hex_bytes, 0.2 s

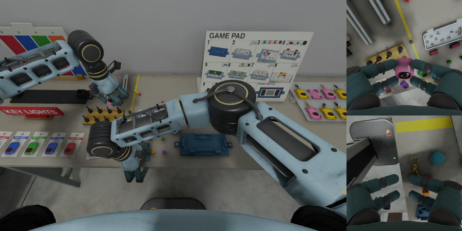R -103 543 148, 30 95 -3, 8 0 100, 15, tips 18 -17 109, 19 15 107, -19 16 109, -19 -16 109. L -226 442 359, 0 100 0, 90 0 -43, 22, tips 18 19 107, 19 -19 107, -19 -18 106, -19 19 107. Base. Head 0 56. Camera 1323, 0 83 56, 100 0 0

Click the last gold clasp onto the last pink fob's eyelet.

7AF80A81B800800800D6E80080080080080E806800800800800800800800800800800800800EF08007FF80D8008017F38008008008007FF7F3800800800800800
